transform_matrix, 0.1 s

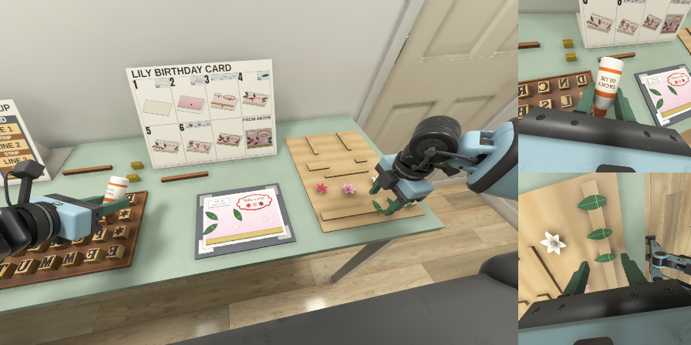R 420 -388 36, -1 0 -100, -100 -1 1, 57. L 488 261 109, 67 -33 -66, -43 -90 0, 33. Base. Head -10 49. Camera 199 -14 479, 64 -12 -76, -18 -98 0
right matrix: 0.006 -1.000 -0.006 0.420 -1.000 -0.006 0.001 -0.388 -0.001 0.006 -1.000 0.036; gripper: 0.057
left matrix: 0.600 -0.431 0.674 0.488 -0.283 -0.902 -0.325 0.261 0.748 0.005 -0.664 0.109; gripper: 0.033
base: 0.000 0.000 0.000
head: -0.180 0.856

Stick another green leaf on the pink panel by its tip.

right matrix: -0.001 -1.000 -0.006 0.418 -1.000 0.001 0.000 -0.389 0.000 0.006 -1.000 0.023
left matrix: 0.600 -0.431 0.674 0.488 -0.283 -0.903 -0.325 0.261 0.748 0.004 -0.663 0.110; gripper: 0.023
head: -0.178 0.857
